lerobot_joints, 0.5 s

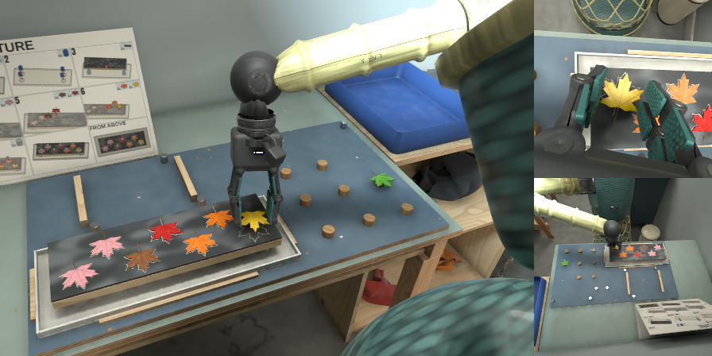R joints 123 36 66 118 130 74 -94, 552 -32 110, -26 12 -96, 30 95 4, 50. Torso joints 482. Camera 26 230 649, 69 -37 -62, -44 -90 4
{"j1.pos": 123.1, "j2.pos": 36.0, "j3.pos": 66.0, "j4.pos": 118.1, "j5.pos": 129.6, "j6.pos": 73.8, "j7.pos": -93.8, "grip.pos": 45, "t1.pos": 482.2}

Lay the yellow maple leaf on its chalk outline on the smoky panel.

{"j1.pos": 122.5, "j2.pos": 35.8, "j3.pos": 65.7, "j4.pos": 118.3, "j5.pos": 129.0, "j6.pos": 73.0, "j7.pos": -93.5, "grip.pos": 39, "t1.pos": 482.2}
